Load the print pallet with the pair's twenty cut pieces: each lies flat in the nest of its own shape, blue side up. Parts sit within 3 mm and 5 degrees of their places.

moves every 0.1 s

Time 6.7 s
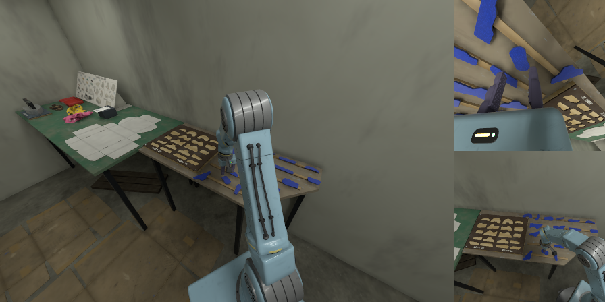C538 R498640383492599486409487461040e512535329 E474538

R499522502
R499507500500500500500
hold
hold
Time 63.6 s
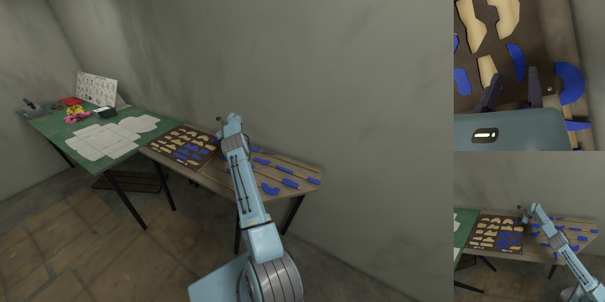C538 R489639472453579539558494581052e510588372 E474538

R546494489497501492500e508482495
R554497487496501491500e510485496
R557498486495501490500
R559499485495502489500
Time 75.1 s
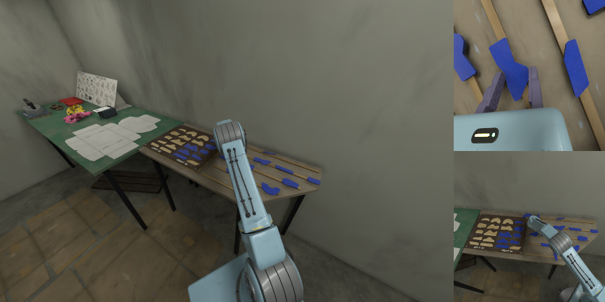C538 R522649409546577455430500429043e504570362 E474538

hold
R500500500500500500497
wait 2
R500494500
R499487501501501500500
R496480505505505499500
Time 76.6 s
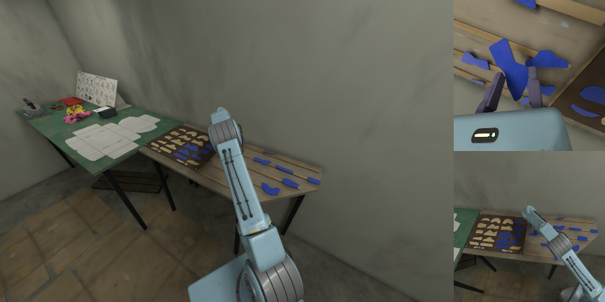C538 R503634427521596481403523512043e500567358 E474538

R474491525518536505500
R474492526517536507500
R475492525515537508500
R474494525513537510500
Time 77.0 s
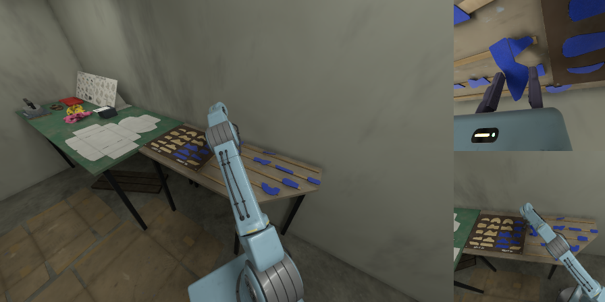C538 R492630438504600498424504565043e498569359 E474538

R474496526512537511500
R474498526511537513500
R474499526509537515500
R475501526508537517500
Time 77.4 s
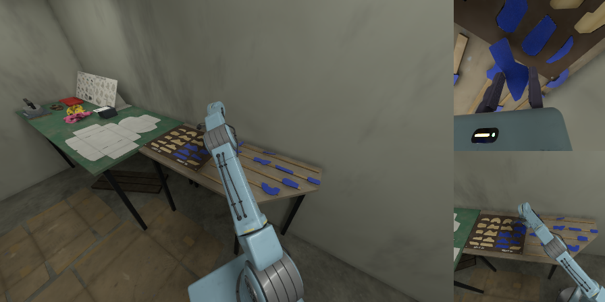C538 R480629450487598515472482594043e496574361 E474538

R475504526506536518500
R475506525504535520500
R475509525503535521500
R475511525502534523500
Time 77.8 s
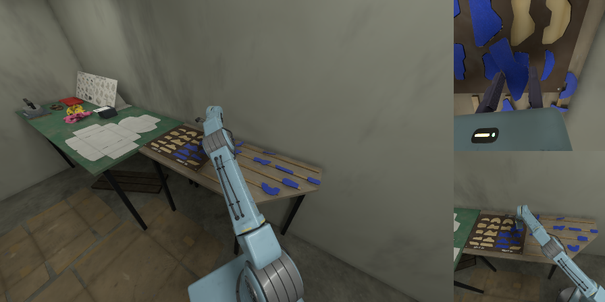C538 R469632460471590532530477593043e494580363 E474538

R474513525501532524500
R478514523499529523500
R481514520498524521500
R486514515499518516500
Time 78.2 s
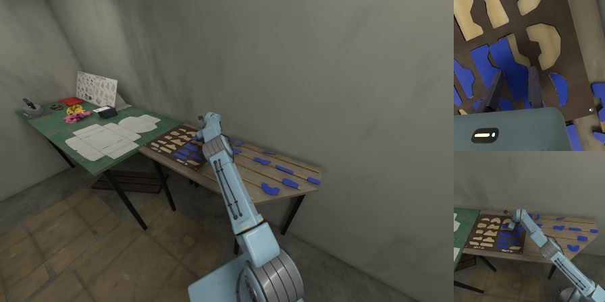C538 R461637469459580543566493575043e493588366 E474538

R490515510499512511500
R495509505500505506500
hold
R501500500
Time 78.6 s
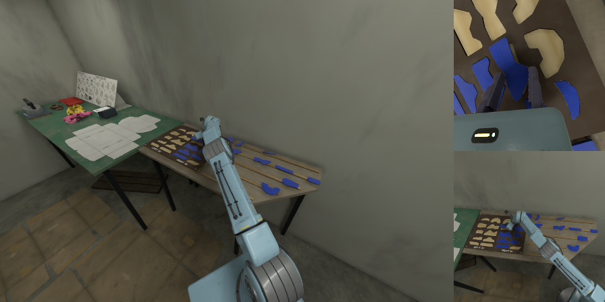C538 R458641472456576547574500568043e493592368 E474538

R500500499500500500500
R500501500
hold
R500506500
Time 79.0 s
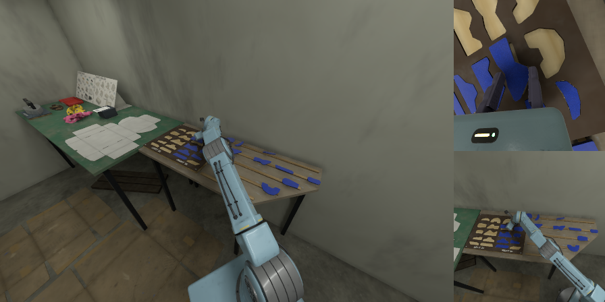C538 R458641471456576547574500568043e493592367 E474538

R500510499e495504499
R499511500
R499508500
R500506500
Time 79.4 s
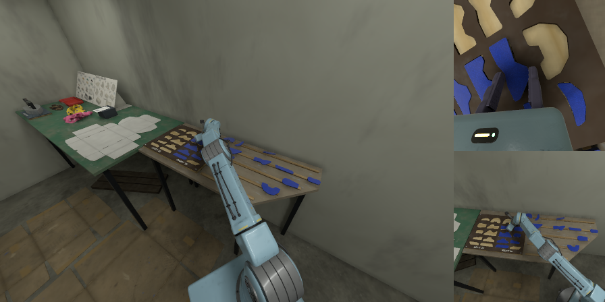C538 R458645471456576547574501568043e492594368 E474538

R500505500
R500504500
R500502500
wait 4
R500501499
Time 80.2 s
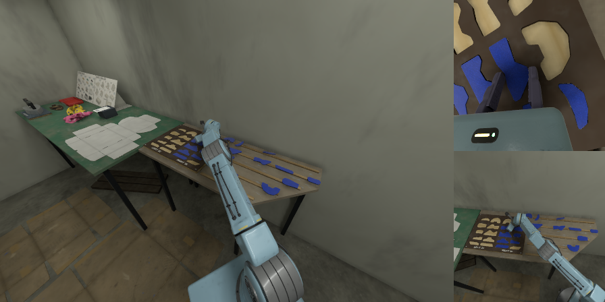C538 R458646471456576547574500568043e492594368 E474538

hold
hold
hold
R499501500500500500505
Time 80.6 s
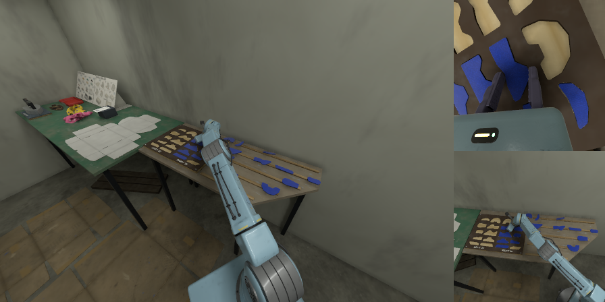C538 R458646471456576547574500568043e491594368 E474538

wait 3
R500501500
hold
R500500501
hold
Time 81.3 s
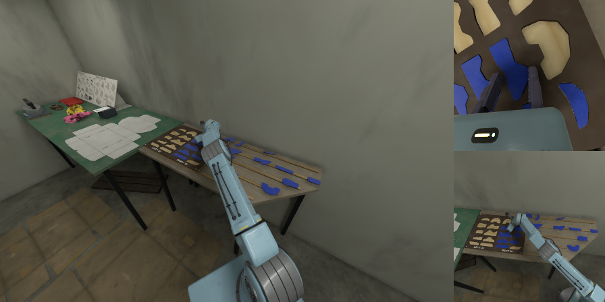C538 R458646471456576547574500568048e492594368 E474538

hold
hold
R501494500
R502488499500500499503
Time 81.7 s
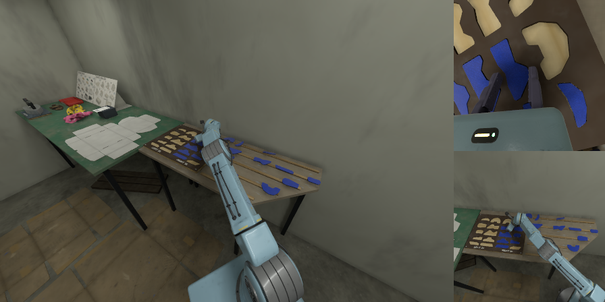C538 R458645471456576547574500568048e492594367 E474538

R508484492499500498500
R515486484498499497500
R526488474497498496500
R534493466496498494500
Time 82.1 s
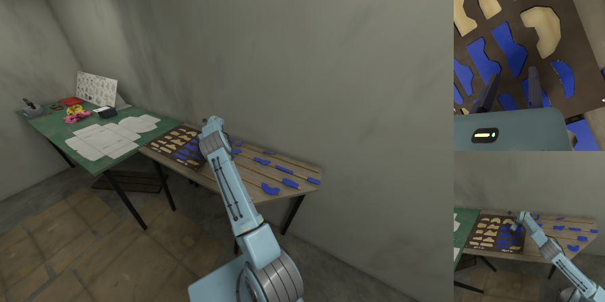C538 R467639463459580544572499569051e492581363 E474538

R539497460495497493500
R542499457495497492500
R544500456494497492500
R543500455494497492500
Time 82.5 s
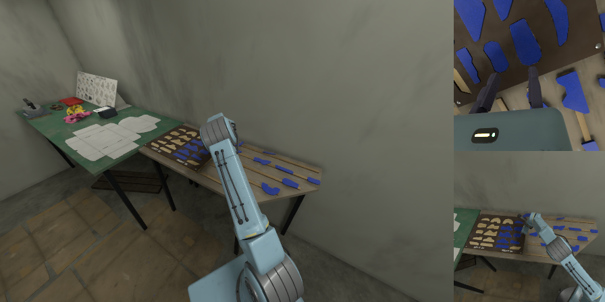C538 R485639445467587537569496573051e495563353 E474538

R545500456494497492500
R545500456493497493500
R545500456493497493500
R544501456494497492500
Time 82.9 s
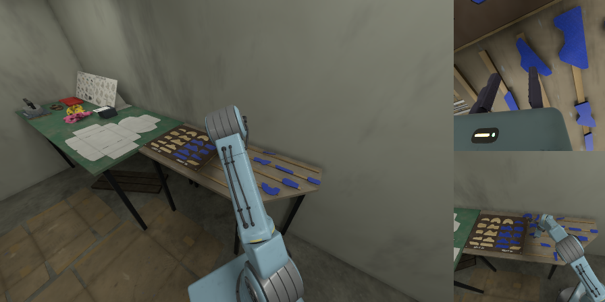C538 R504639425475593528565495576051e501550345 E474538

R545500455494496492500
R544500456493496493500
R544501457493497493500
R545501457493497493500
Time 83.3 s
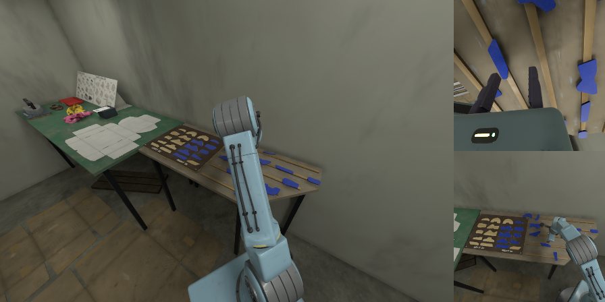C538 R520639409483597519560495580051e508542337 E474538

R545501456493497493500
R545501456493497493500
R544501456493497493500
R544502457493496493500
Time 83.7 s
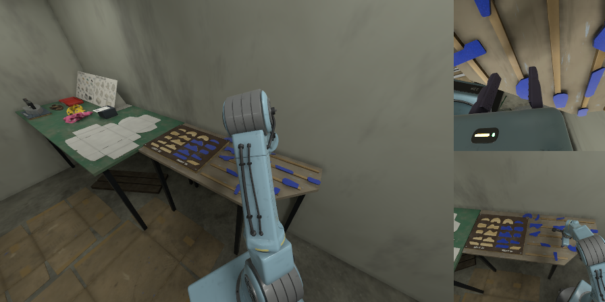C538 R542640387493599508555497584051e514536331 E474538

R540505461494497494500
R535508467495498495500
R526510475496498496500
R518511483496499497500
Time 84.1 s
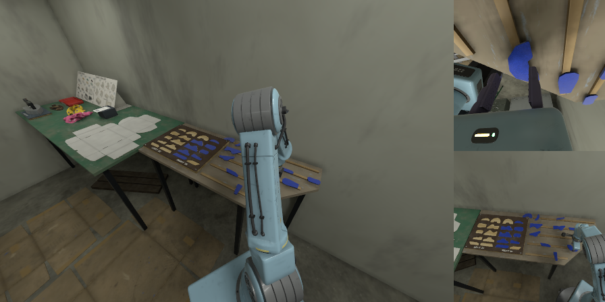C538 R555643374499600502551499586051e519534330 E474538

R509507491
R503503497499500499500
hold
hold
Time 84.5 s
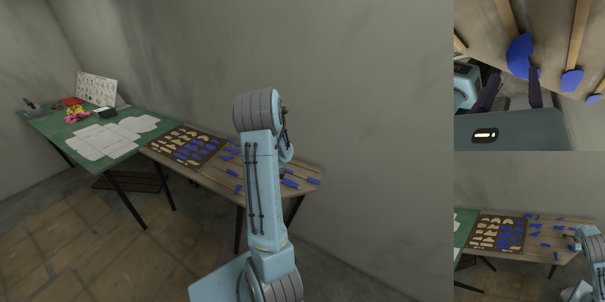C538 R556645373500600500552500586051e519535331 E474538

hold
hold
R501500501
hold
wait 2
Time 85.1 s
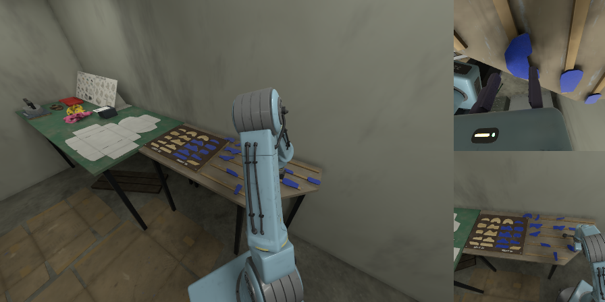C538 R557645373500600500552500586051e519535331 E474538

R500506500
R501512500
R501513500
R501510500
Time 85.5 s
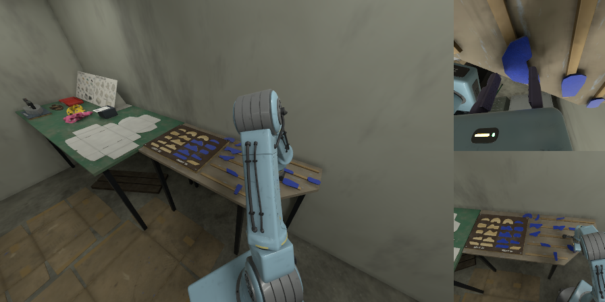C538 R557649373500600500552500586051e520537334 E474538

R500507500
R500505500
hold
hold
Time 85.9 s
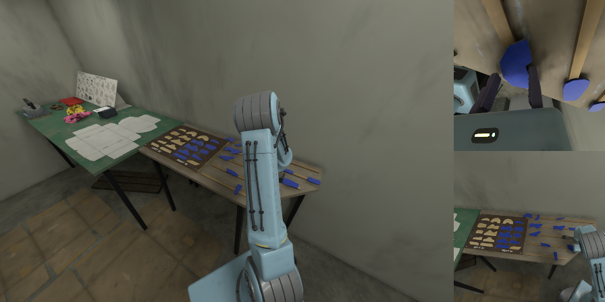C538 R557651373500600500552500586051e520538336 E474538

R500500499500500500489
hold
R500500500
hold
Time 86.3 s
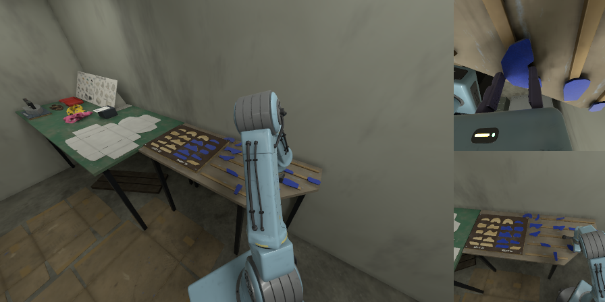C538 R557651373500600500552500586043e520538335 E474538

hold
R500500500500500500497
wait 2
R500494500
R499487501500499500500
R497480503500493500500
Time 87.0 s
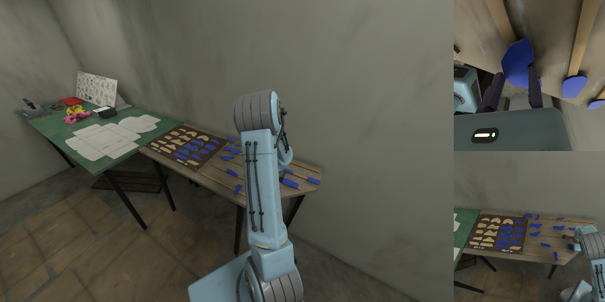C538 R557648373500600500551500586043e520537334 E474538

R494477507500485500500
R490482511500476500500
R487490514500469500506
R485497517500464500500
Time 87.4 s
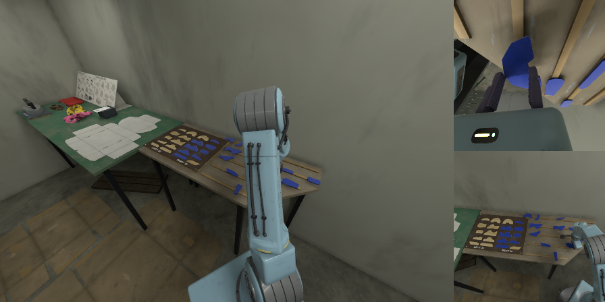C538 R553641377500600500520500598043e520534329 E474538

R484500517500462501500
R484501518500461501500
R484500518501461500500
R483500518501460500500
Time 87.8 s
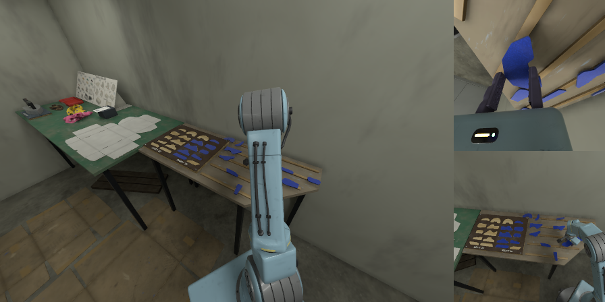C538 R546641385500600500462500593042e522534330 E474538

R483500518500460500500
R484500518500460500500
R484500517500460500500
R484500517500460500500
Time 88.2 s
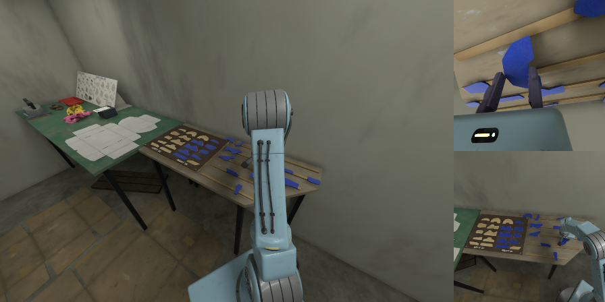C538 R539641393500600500416500554042e524536333 E474538

R483500518501461500500
R483500518501461500500
R484500518500460500500
R484501518500460500500
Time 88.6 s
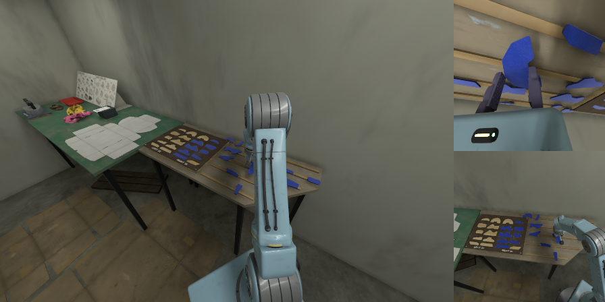C538 R532641400500600501400500505042e526539337 E474538

R484500518500460500500
R483500517500460500500
R484501517500461500500
R486505516501465500500
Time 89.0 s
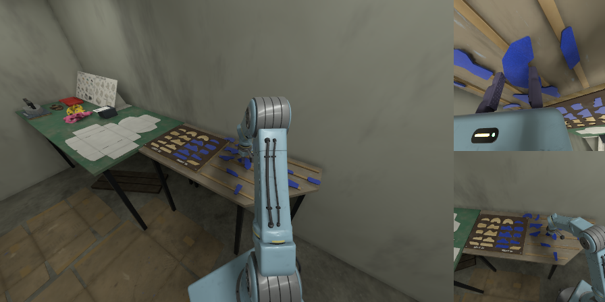C538 R525641407501600500415501447042e528542342 E474538

R487509514501469500500
R490513510500477500500
R493515507500485500500
R497510503500492501500
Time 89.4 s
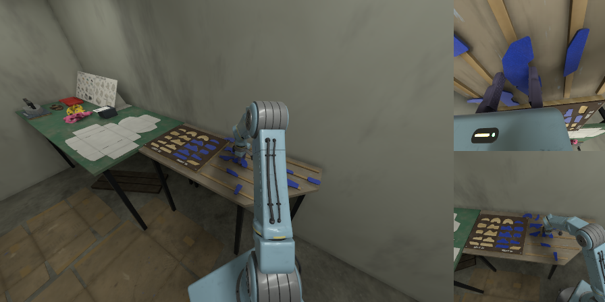C538 R520646413501600501446501416042e529547348 E474538

R499503501
hold
hold
R501503500497500498500
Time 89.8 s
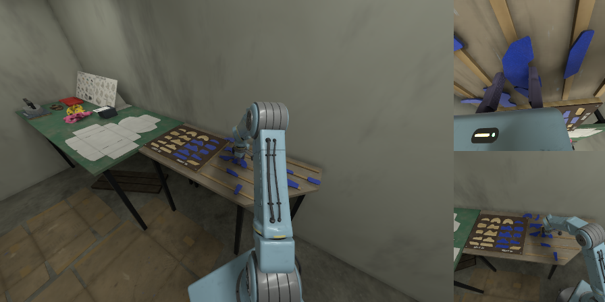C538 R520647413500600501448501415042e529548348 E474538

R501506500495500496500
R500507501494500497500
R500505500495500498500
R501504500497499498500
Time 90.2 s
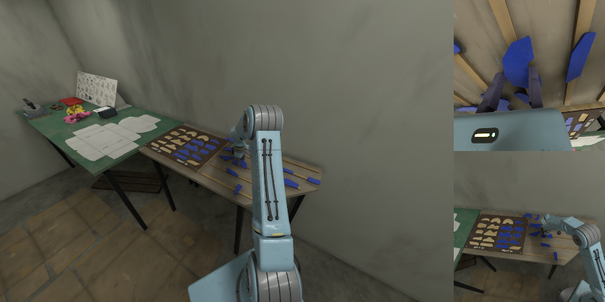C538 R520649413504600494448497415042e527551352 E474538

hold
R500501500
R500500500500500500510
R500500500499500500505
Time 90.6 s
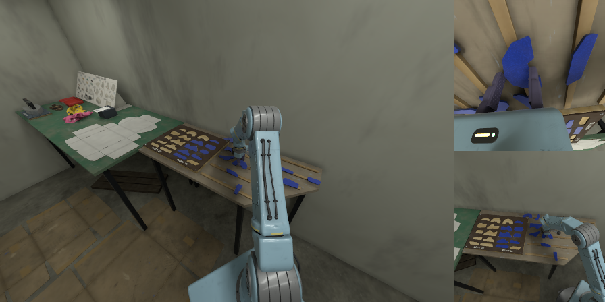C538 R520650413505600492448496414043e527552352 E474538

hold
hold
hold
R499500499
R499499499
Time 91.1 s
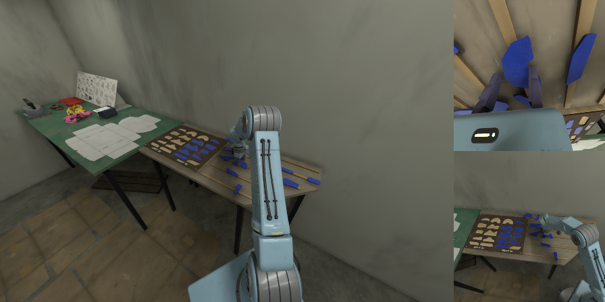C538 R520650413505599492448496414047e527552352 E474538

hold
hold
hold
R500494500
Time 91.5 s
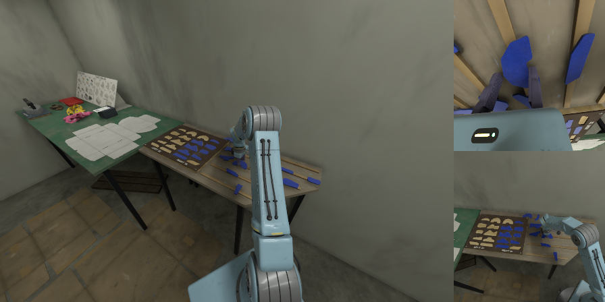C538 R520649413505599491448495414047e527552352 E474538

R499487499500501500495
R495480496500507502500
R490477493499515505500
R484480489498523509500
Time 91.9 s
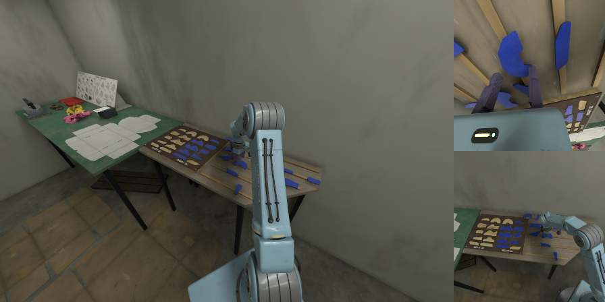C538 R517641411499600491436492424047e527548348 E474538

R480486487497530511500
R478490488495536512500
R477493490494540513500
R479494493494542513500
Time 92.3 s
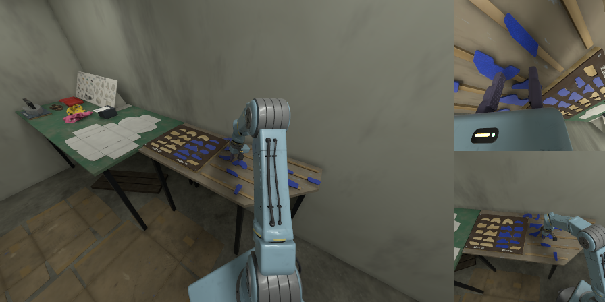C538 R508637406478597490411476462042e528543343 E474538

R482494496494542512500
R485494499493542512500
R487495502492542512500
R492496505492543512500
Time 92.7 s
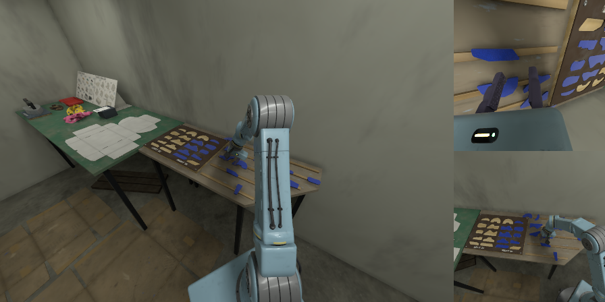C538 R501635406456590504415457532042e528540340 E474538

R495496506492544512500
R500497508491544513500
R503498509491543513500
R509499510491544513500
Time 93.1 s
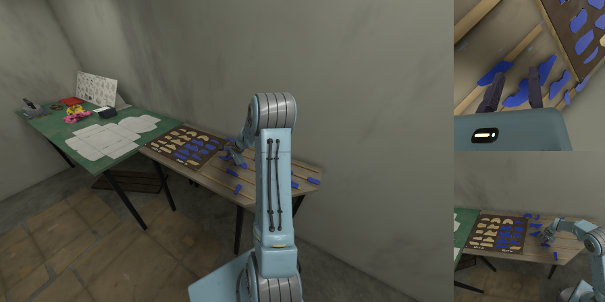C538 R501633409449582525463453580042e528538336 E474538

R512500510492545513500
R517502510492544514500
R520503508492544515500
R525504507493545515500
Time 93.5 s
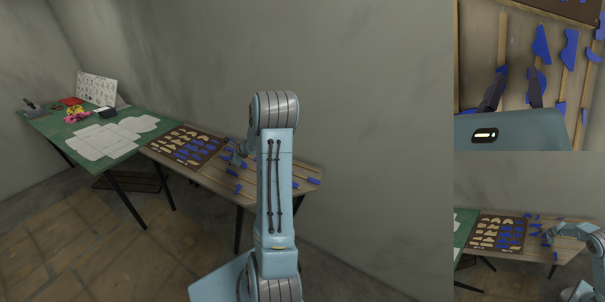C538 R509634413456576548532464587042e528536334 E474538

R527505505494545516500e495498496
R531506502494544517500e487499498
R533506499495543517500
R531508497497539515500
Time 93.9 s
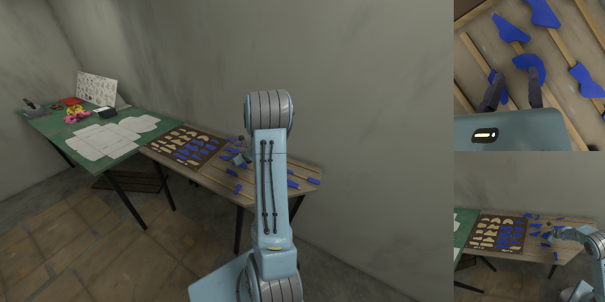C538 R523637414475572565586486550042e525536333 E474538

R529511496498535513500
R523513496499527510500
R517513496499519507500
R508508497500510504500
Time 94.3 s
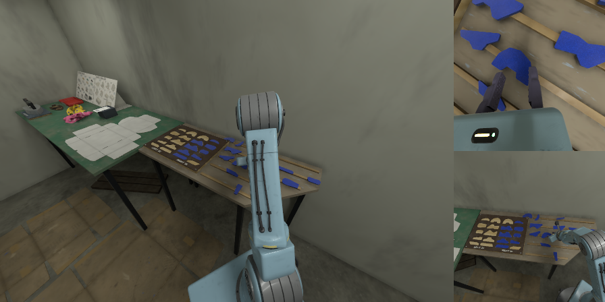C538 R531642412489571569599500516042e521538335 E474538

R503503499
hold
hold
R499507500
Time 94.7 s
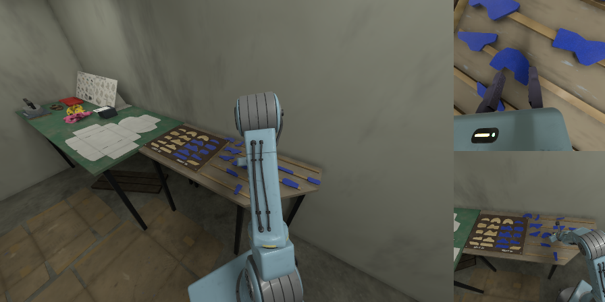C538 R532643412489571570599500515042e520538336 E474538

R499513500
R500514500
R501511500
R500508500
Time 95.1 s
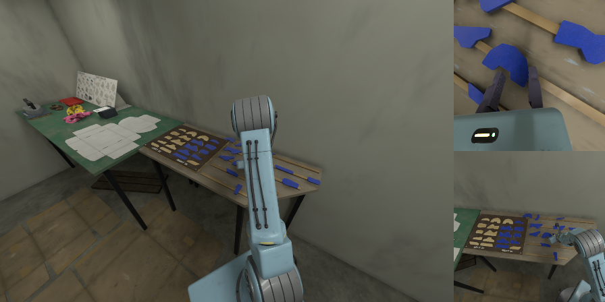C538 R532648412489571570599500515042e518542340 E474538

R499505500
hold
hold
R500500500500500500490
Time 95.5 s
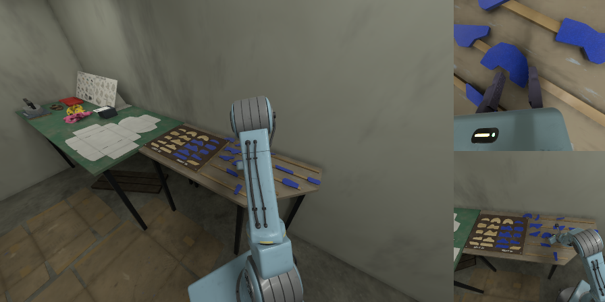C538 R531649412489571570599500515042e518542341 E474538

hold
hold
hold
hold
R500500500500500500497
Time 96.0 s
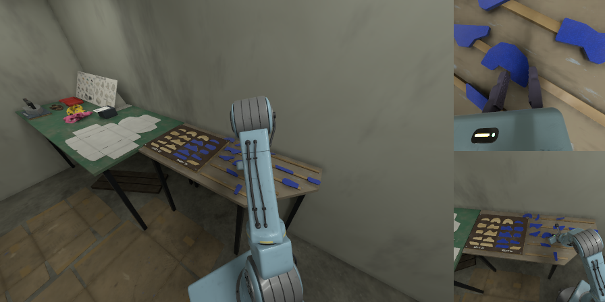C538 R531649412489571570599500515035e518542341 E474538

hold
hold
R500494500
R499487500500499499500
R492478504501492496500
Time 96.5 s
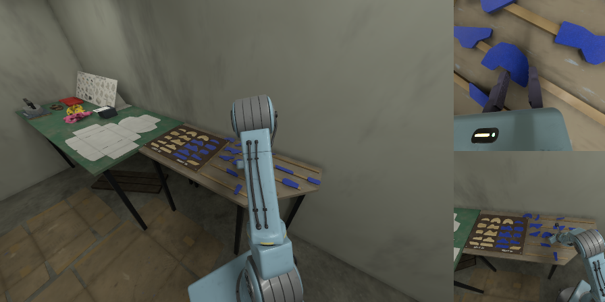C538 R531646412489571570599499516035e518541339 E474538

R483473509501483492500
R473473513502473487500
R466477514504465483500
R463481514506461481500
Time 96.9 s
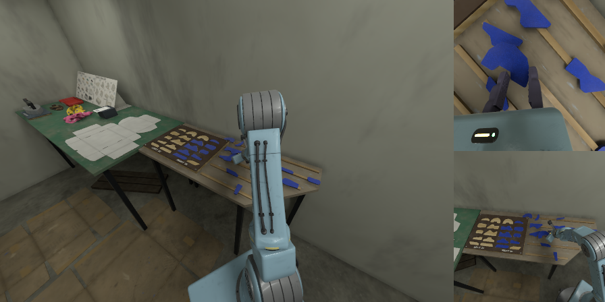C538 R520636417477571566584481551035e522536333 E474538

R464483513507461481500
R462485512508459481500
R461486510509456480500
R462486508511454479500
